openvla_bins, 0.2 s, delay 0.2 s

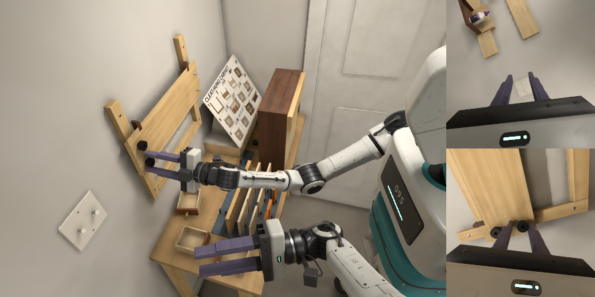R -229 41 895, -94 -17 31, -4 92 39, 42. L -42 231 579, -99 16 -1, -14 -87 -48, 44. Base. Camera 1040, -11 -70 -70

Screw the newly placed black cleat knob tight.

128 128 128 187 139 110 84 128 128 128 128 128 128 88 128 128 128
